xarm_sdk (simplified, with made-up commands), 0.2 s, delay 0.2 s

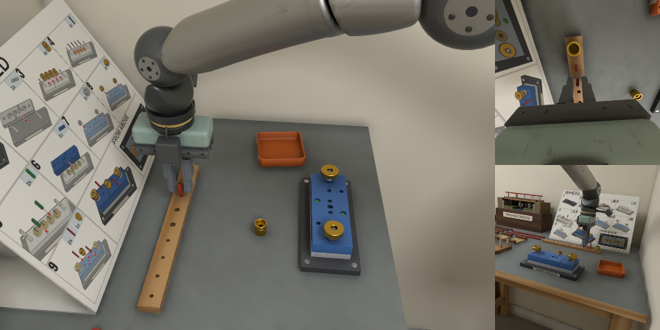R 704 -207 38, 0 0 -100, -100 0 0, 16. Base. Camera 546 321 532, 7 -76 -64, -100 -9 0
arm.set_servo_cartesian([704.4, -206.7, 38.4, -179.8, 0.0, -90.3])
arm.set_gripper_position(120)
base.move(0.0, 0.0, 0.0)

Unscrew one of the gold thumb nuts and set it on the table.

arm.set_servo_cartesian([704.4, -206.7, 53.4, -179.8, 0.0, -90.3])
base.move(0.0, -0.1, 0.0)
